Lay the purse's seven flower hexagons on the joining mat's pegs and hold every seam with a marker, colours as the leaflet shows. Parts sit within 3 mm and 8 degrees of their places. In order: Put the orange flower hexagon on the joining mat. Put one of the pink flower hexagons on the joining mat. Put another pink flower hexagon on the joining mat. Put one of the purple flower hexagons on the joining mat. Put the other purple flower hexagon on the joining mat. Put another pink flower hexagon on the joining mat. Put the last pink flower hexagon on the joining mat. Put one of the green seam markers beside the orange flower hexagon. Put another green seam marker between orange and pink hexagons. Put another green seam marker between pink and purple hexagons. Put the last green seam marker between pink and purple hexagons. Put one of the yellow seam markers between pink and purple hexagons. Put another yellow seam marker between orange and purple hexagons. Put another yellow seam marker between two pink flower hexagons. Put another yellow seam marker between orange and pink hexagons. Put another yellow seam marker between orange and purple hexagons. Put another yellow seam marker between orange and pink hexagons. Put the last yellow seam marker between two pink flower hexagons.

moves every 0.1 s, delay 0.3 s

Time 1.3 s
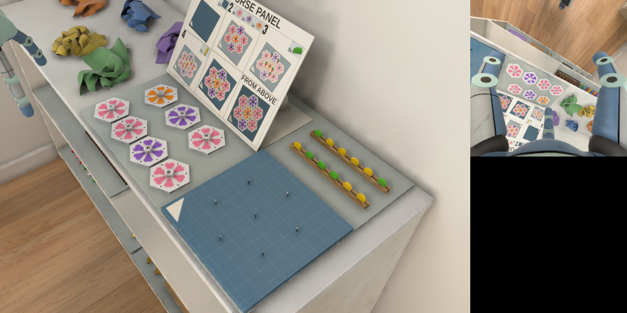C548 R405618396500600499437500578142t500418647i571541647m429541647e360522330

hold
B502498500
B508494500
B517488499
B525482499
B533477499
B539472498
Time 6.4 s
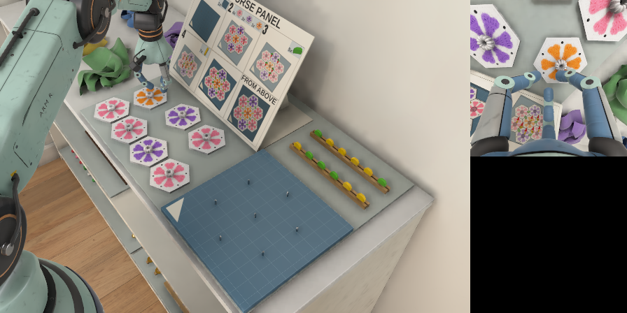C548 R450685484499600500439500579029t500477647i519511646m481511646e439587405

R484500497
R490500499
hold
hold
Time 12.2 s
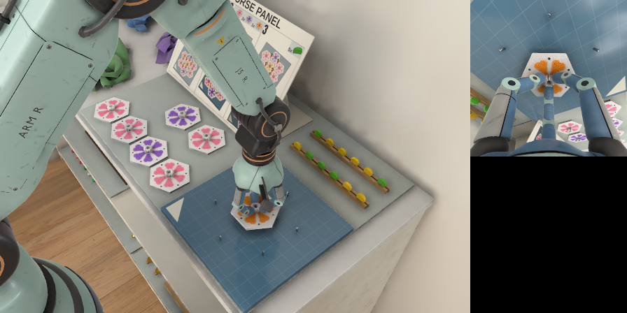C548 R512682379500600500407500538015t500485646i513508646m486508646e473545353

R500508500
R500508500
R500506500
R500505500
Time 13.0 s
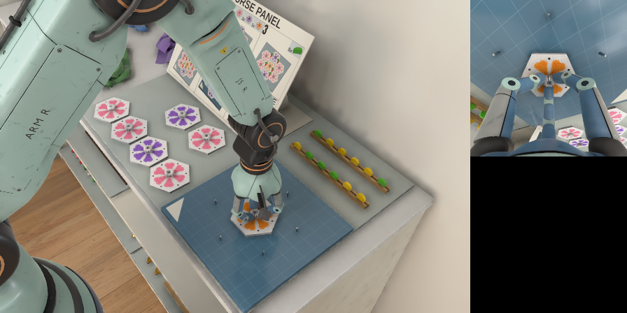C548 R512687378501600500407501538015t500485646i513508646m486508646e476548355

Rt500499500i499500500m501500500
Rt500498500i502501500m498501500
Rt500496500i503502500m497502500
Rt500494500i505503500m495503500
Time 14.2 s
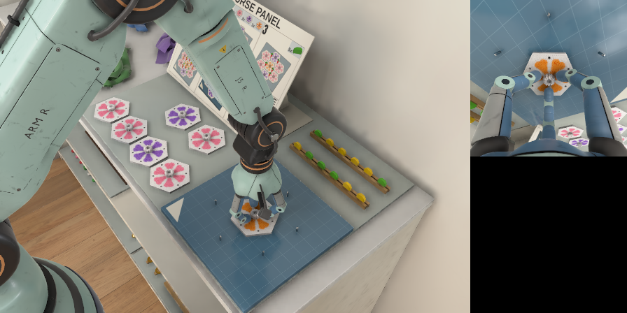C548 R512684378502600500407501538030t500477647i520511647m480512647e474546354

R457496529500514501500
R455499529500515501500
R454500529500515501500
R454500530501515502500
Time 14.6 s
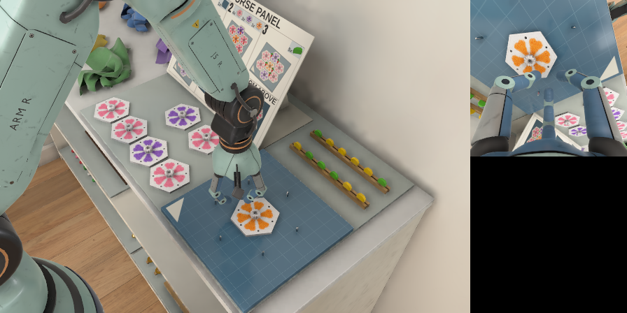C548 R498679388502600500415501552030t500477647i520511647m480512647e465541357

R454500530501515502500
R456502529500515501500
R459505527500514501500
R467510522500511502500
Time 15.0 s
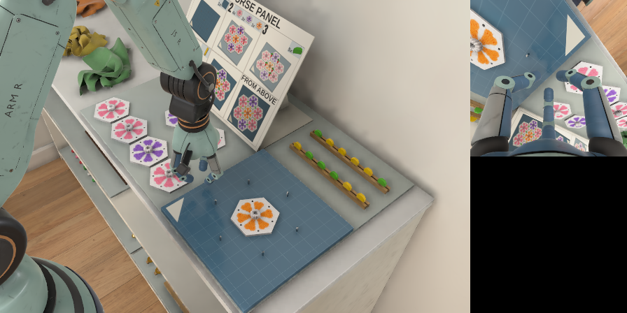C548 R478679401501600500429501570030t500477647i520511647m480512647e456540364

R481517512501506502500
R492516505501503501500
hold
R500501500
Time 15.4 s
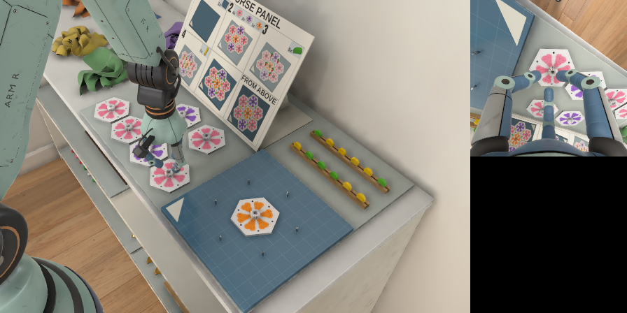C548 R464684410500600499440500580030t500477647i520511647m480512647e451543372

hold
hold
R500506500
R500511499
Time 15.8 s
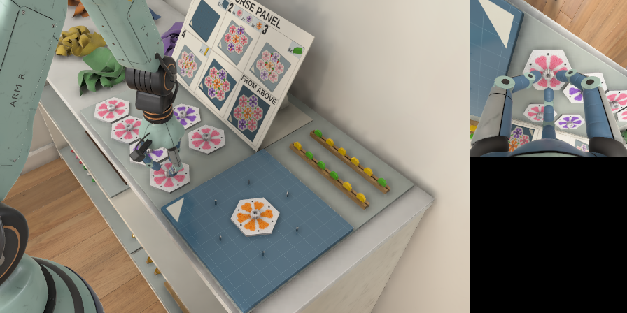C548 R463685410499600500441500581030t500477647i520511647m480512647e451544373

R501512499
R501509500
R500505500
hold
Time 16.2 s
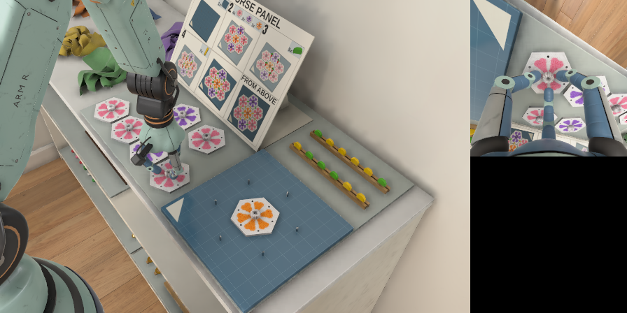C548 R464690410499600500441500581030t500477647i520511647m480512647e452547375

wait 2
Rt500506500i496497500m505497500
hold
Rt500506500i496497500m505497500
Rt500506500i495498500m505497500
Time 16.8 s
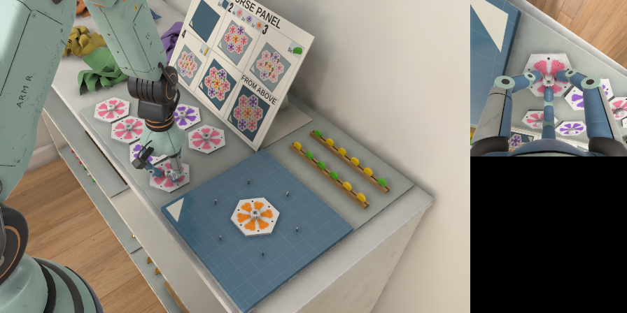C548 R463690410499600500441500581029t500478647i520511647m481511647e452548376

Rt500501500i495498500m501499500
Rt500502499i499499499m502498499
Rt500506497i494496496m508495496
Rt500510495i490494494m513493493
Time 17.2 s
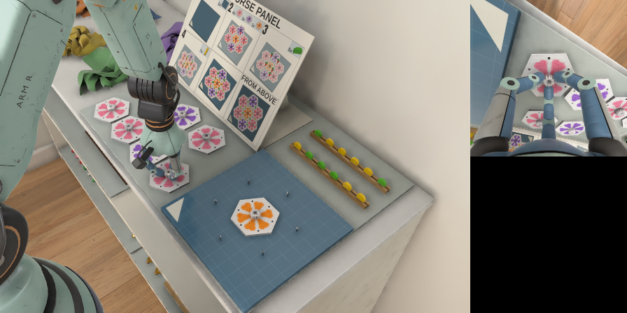C548 R463690410499600500441500581018t500484648i515509647m485509648e452548376

R500495500t500509496m511493494
R500486500
R503477497500502500500
R510469492500505500500
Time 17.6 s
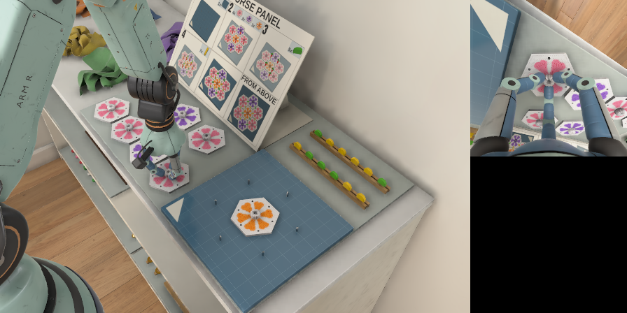C548 R464689410499600500441500581016t500485647i514508646m486508647e452547375

R519472484500509500500
R528485477499514500500
R533496474499517500500t500510495i489494494m512492493
R534499473500518500500i488493494m513492493
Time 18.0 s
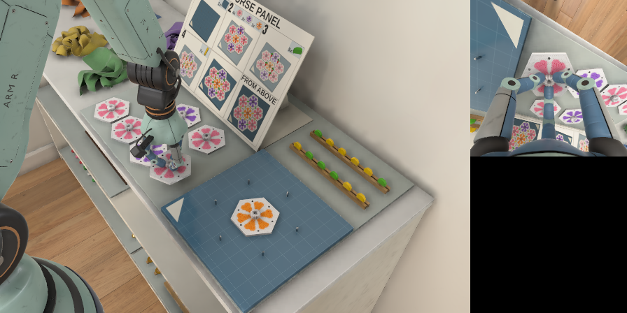C548 R470677405500600500450499587016t500485647i514508646m486508647e451539366

R534501471500518500500t500511495i487493493m514491492
R534504472499517500500
R528509477499514500500
R517514487499509499500
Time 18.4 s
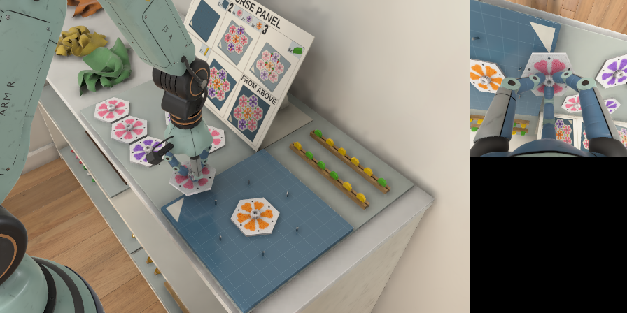C548 R484677392499600500475499597015t500485646i514508646m486508647e457538359

R507513494
R502507498500501499500
hold
hold
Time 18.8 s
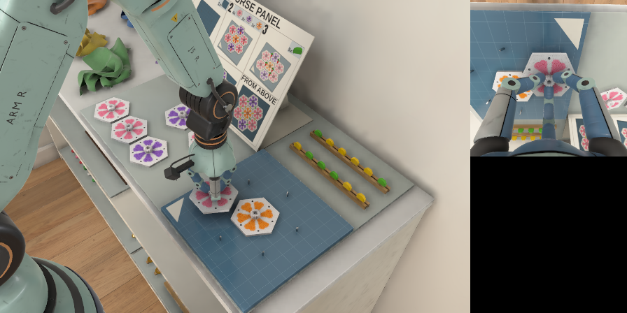C548 R491682387499600499486500599015t500485646i514508646m486508647e464541358

hold
R500501500500500499500
R499502500
R499505500500500499500
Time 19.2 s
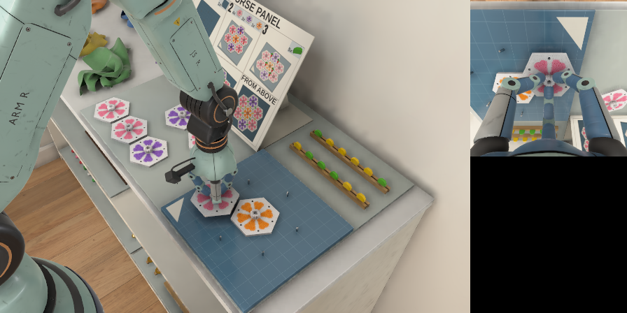C548 R491682387500600500486500599015t500485646i514508646m486508647e464541359

R500507500
R500507500
R500507500
R500507500
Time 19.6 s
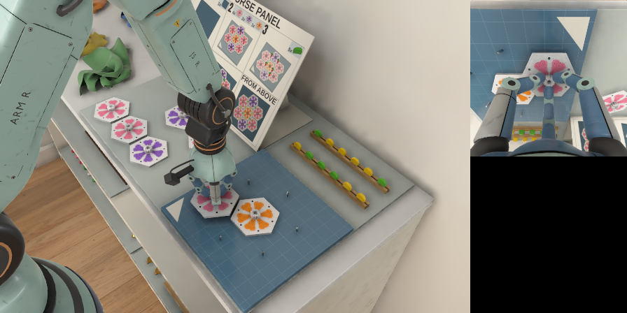C548 R491684387501600500486500599015t500485646i514508646m486508647e464542360

R500506500
hold
hold
R500501500t500508496i490494495m511493494
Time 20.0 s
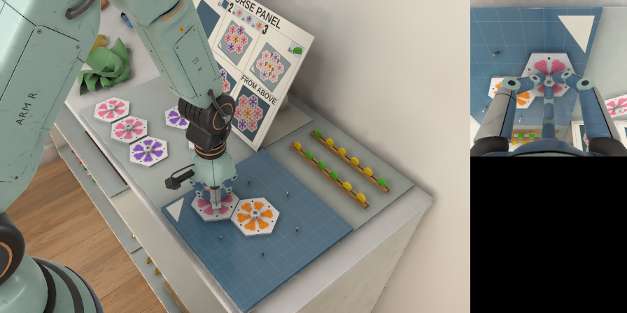C548 R491687387501600500486500599015t500485646i514508646m486508647e466544361

Rt500503499i497498499m504498499
Rt500499500i501501500m499500500
Rt500497500i503502500m497502500
Rt500495500i504502500m496502500
Rt500493500i506503500m494503500
Rt500493500i504502500m494503500
Rt500494500i503502501
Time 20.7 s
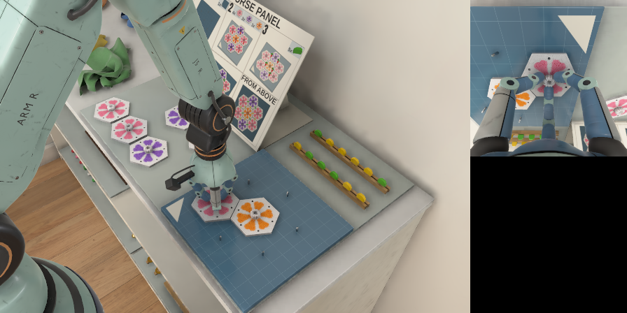C548 R491687387501600500486500599021t500482646i517509646m484510647e466544361

R500499500t500496500i502502501m497502500
R500491500t500498500i501501500m500500499
R500483502t500505499i494497498m507496498
R497482516500496500500t500510497i488493495m512493495
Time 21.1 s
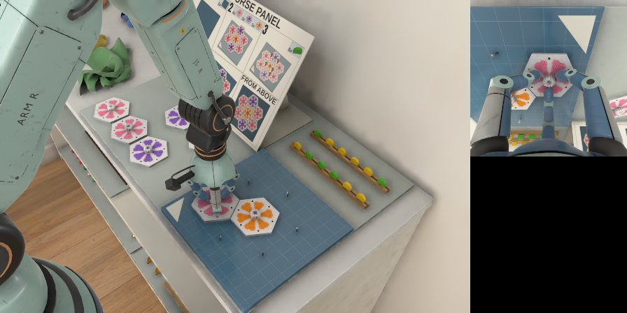C548 R491687387501600500486500599033t500475646i520512647m479512647e466544361

R495485532500491500500t500501500i498499500m501499500
R494492544500488501500t500498501i504503502m496502502
R494498548500487501500t500496502
R494500551500487501500i504502501
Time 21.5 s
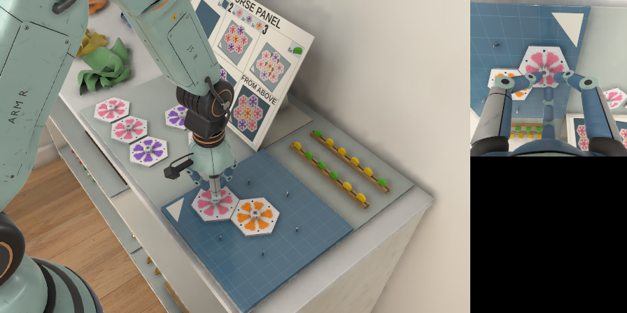C548 R490680394501600500480500598018t500481645i513508644m486508644e461541361

R493500550500487501500
R492500550501486500500
R493501550501486500500
R494504548501487501500
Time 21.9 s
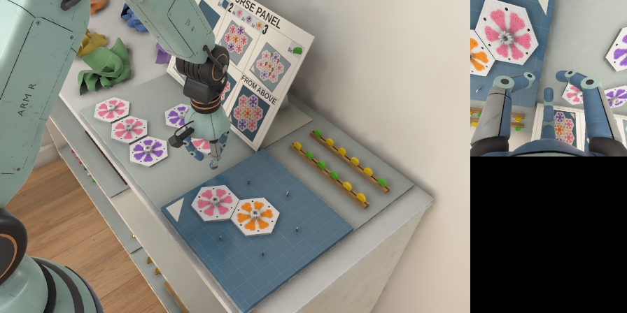C548 R487679416500600499461501592029t500477647i519511646m481511646e459547371

R494508541501489501500
R496513526501493500500
R498516512
R500511504501499500500
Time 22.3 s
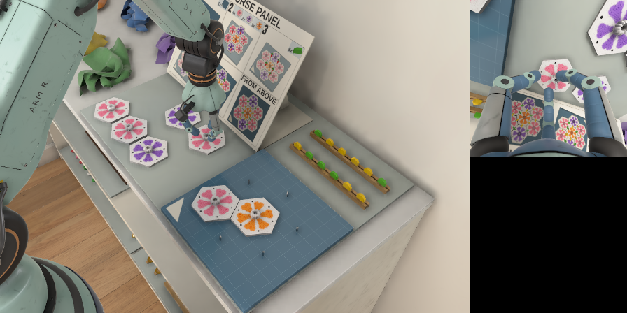C548 R484681436499600499444500583030t500477647i520511646m481511646e458556381

hold
R500500500500500500500
hold
hold
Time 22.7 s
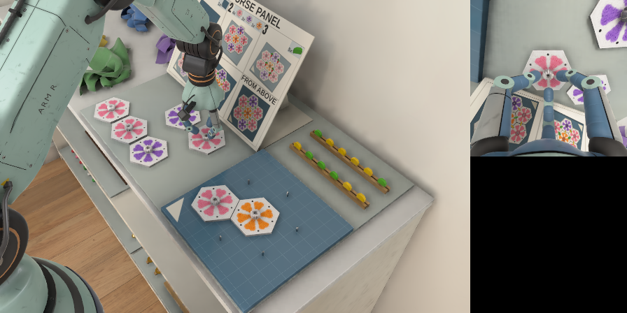C548 R483686440499600500441500581030t500477647i520511646m481511646e458560384

R500506499
R500511499
R500512500
R501509500
R500505500
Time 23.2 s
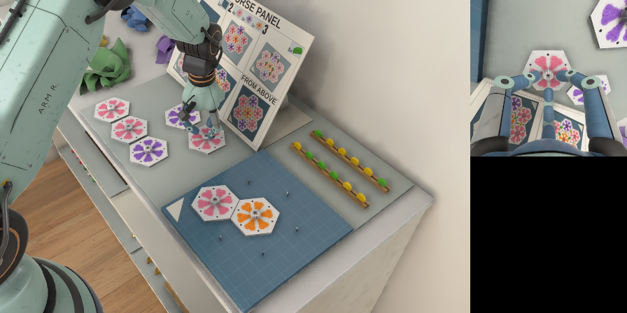C548 R483687439499600500441500581030t500477647i520511646m481511646e459562385

hold
R500500500
hold
Rt500505500i496498500m504498500
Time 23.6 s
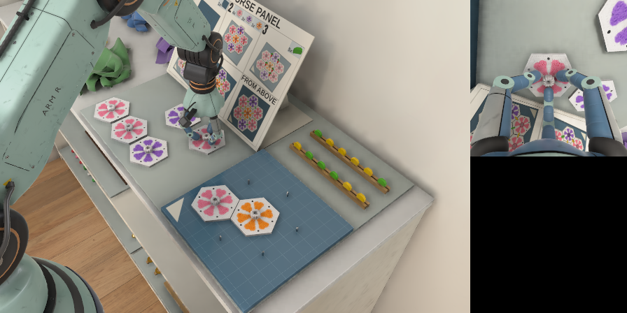C548 R483691439499600500441500581030t500477647i520511646m481511646e459563386

hold
Rt500505500i496498500m504498500
Rt500505500i496498500m504498500
Rt500505500i496498500m504498500
Rt500501500i496498500m500499500
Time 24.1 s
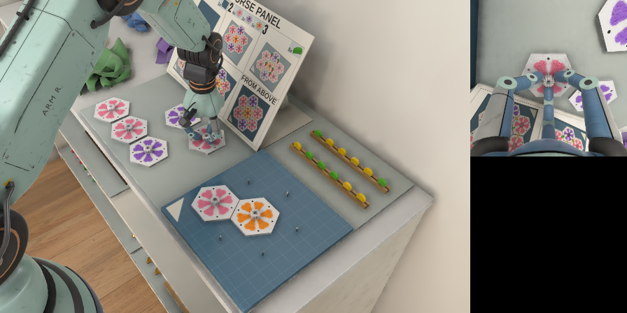C548 R483691439499600500441500581021t500482647i516510646m484509646e459563386

Rt500503498i497498498m504497498
Rt500507496i492495495m509494495
R500499500t500509496i491494495m511494495
R500492500
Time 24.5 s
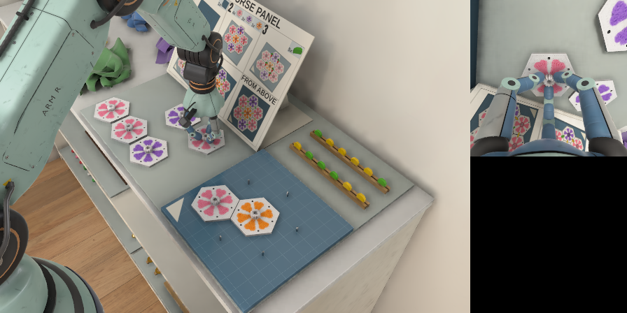C548 R483691439499600500441500581018t500483647i514509647m485509647e459563386

R500483499
R503473495500502500500m509494495
R508468488499505500500t500507497
R516476476499509500500
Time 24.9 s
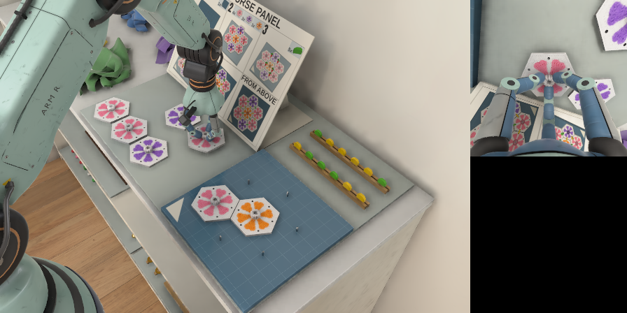C548 R483687439499600500441500581016t500485646i514508646m486508647e459561385

R523489466500512500500t500508497i490495495m510494495
R526496461500514500500t500509496i489494494m510493494
R527499459500515500500m511493494
R527500459500515500500
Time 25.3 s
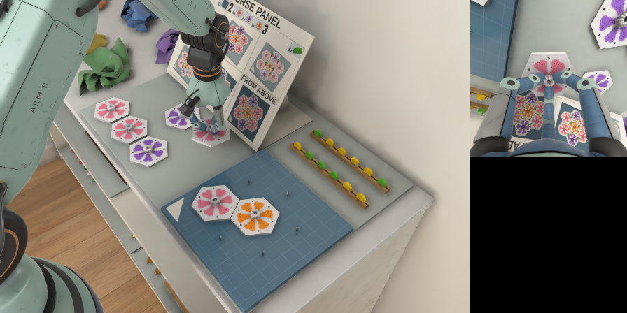C548 R490677430499600500452500588016t500484647i514508646m486508646e460552376

R527500460499515500500
R525503462499514500500t500510495m512493493
R523507465499512500500i488493494
R515511477499508499500i488493493m513492493
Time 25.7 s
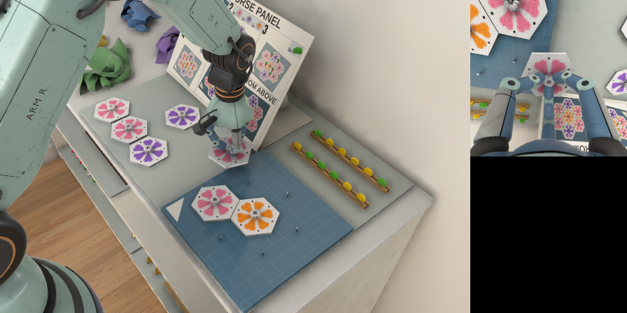C548 R502677412499600500473500596016t500485647i514508646m486508646e466548367

R508514489500504499500t500510495i487493493
R503510497500502500500
hold
Rm513492492
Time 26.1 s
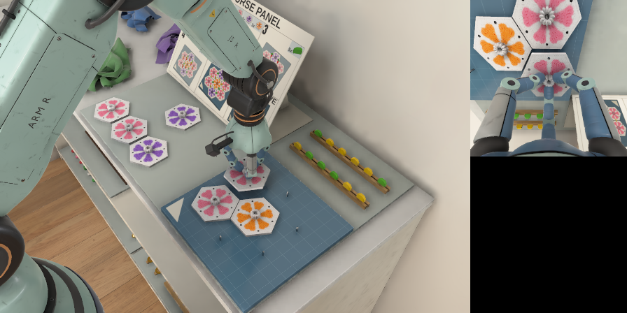C548 R509681401500600500486500599015t500485646i514508646m487508646e471550364

hold
hold
R500501500500500499500
R500502500500500498500
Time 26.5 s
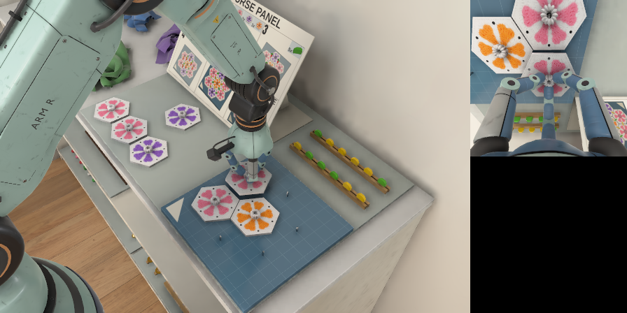C548 R509682401499600500487500599015t500485646i514508646m487508646e471550364

R500504500
R499506500
R500508500
R500508500
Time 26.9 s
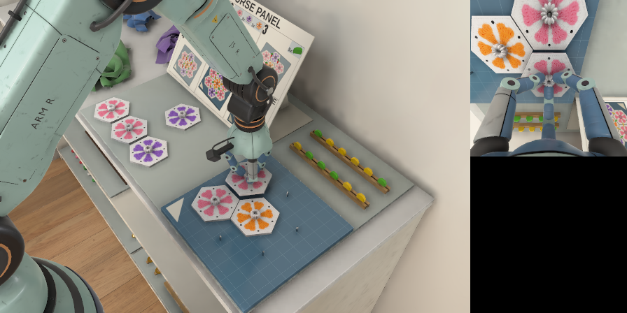C548 R509683401501600500487500599015t500485646i514508646m487508646e471550364

R500507500
R500505500
R500503500
hold
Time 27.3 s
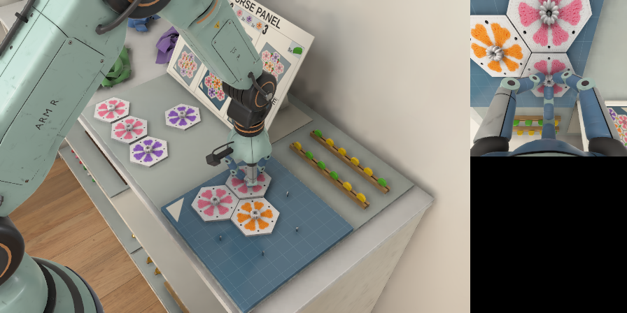C548 R509686401501600500487500599015t500485646i514508646m487508646e472553366

hold
Rt500508496i491494495m510494495
Rt500503499i497498499m503498499
Rt500499500i501501500m499501500
Rt500497500i503502500m497502500
Rt500495500i504502500m496502500
Rt500494500i505503500m495502500
Ri503502500m497501500
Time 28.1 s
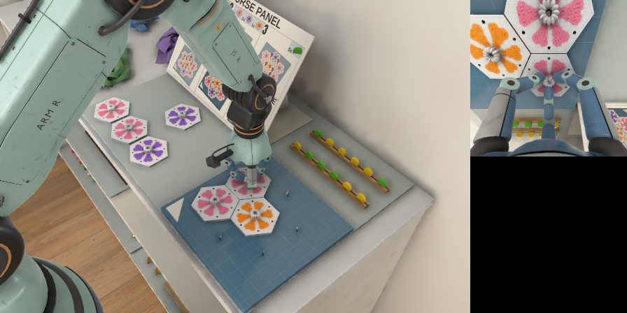C548 R509687401501600500487500599019t500483647i515509646m485509647e473553366

Rt500496500i502501500
R500499500
R500491500t500499500
R497482501t500501500
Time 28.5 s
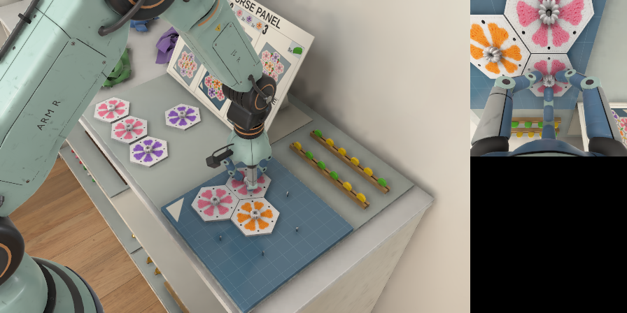C548 R509687401501600500487500599029t500478646i519511646m481511647e473553366

R484481507500503500500
R469485514500507500500
R459492520500510501500
R454498522500511501500
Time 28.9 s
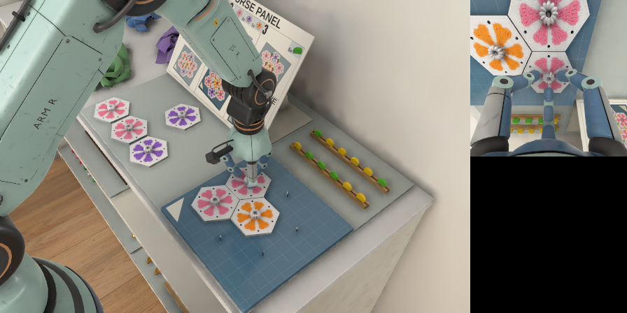C548 R508682402501600500487500599030t500477646i520512646m481511647e469549364

R453500522500511501500
R453500522500511501500
R453500522500511501500
R452500523501511501500
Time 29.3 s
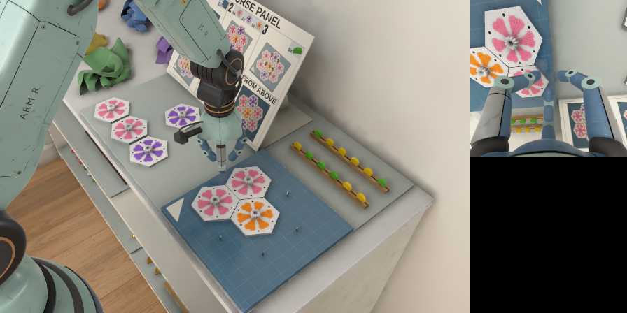C548 R489679410501600499502501600030t500477646i520512646m481511647e459545369

R453501522501510501500
R453501521500510501500
R455504520500510501500
R460508519500510501500
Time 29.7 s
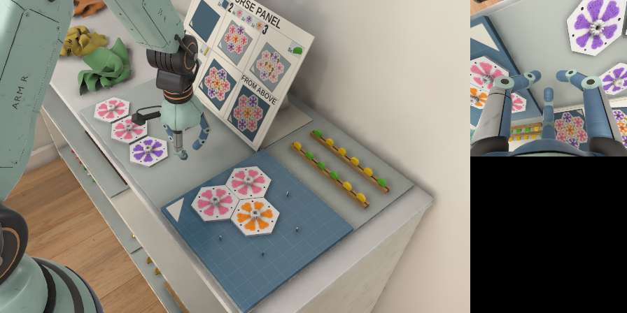C548 R469679420501600500519500598030t500477646i520512646m481511647e449545374

R474513513500507501500
R488516506
R496511502
R499504500501500501500
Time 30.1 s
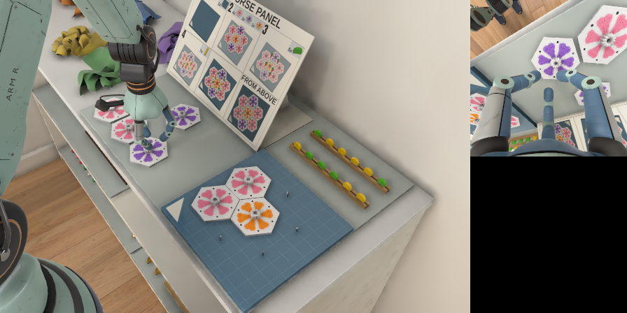C548 R450682428500600499533501594030t500477646i520512646m481511647e442548381

hold
hold
R501506500
R501511500501500500500
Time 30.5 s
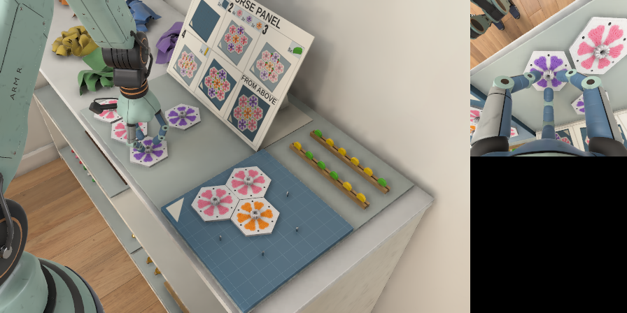C548 R448686429499600500534501594030t500477646i520512646m481511647e442549382

R501512500
R500510500
hold
hold
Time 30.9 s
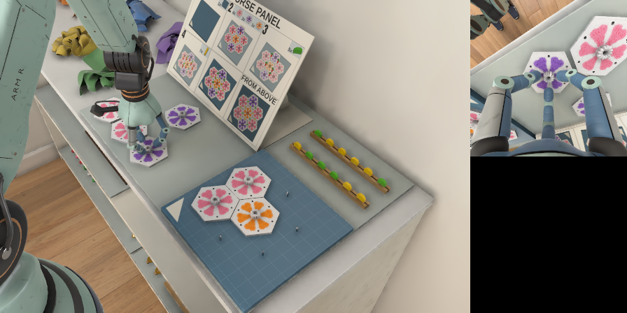C548 R449689429499600500534500594030t500477646i520512646m481511647e443552384

R500500500
hold
Rt500505500i497498500m504498500
hold
Rt500505500i496498500m504498500
